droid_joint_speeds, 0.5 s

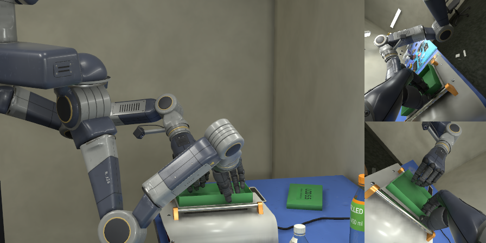R joints 100 33 -41 105 77 -105 -72, 335 -441 120, 30 -6 -95, 70 70 17, 0, tips 15 38 125, 21 53 125, 4 53 125, -13 54 122, -27 52 109. L joints -29 69 -59 49 92 -67 -75, 345 -323 119, 6 -30 -95, 70 70 -17, 0, tips 15 -38 124, 21 -51 125, 4 -54 125, -13 -53 122, -28 -50 109. Torso joints 503. Camera -873 -1229 611, 78 60 -21, 61 -80 -1

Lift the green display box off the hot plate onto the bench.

[-0.03, 0.06, 0.03, 0.02, 0.05, -0.02, 0.07, 1.00, 0.003, 0.020, -0.008, -0.002, -0.010, -0.003, 0.000, -0.005, -0.003, 0.001, -0.003, -0.002, 0.000, -0.002, 0.000, 0.01, 0.04, 0.02, 0.02, 0.00, -0.03, 0.04, 1.00, 0.003, -0.013, -0.005, -0.001, 0.005, -0.002, 0.000, 0.002, -0.001, 0.002, 0.004, -0.002, 0.000, 0.000, 0.000, 0.000]
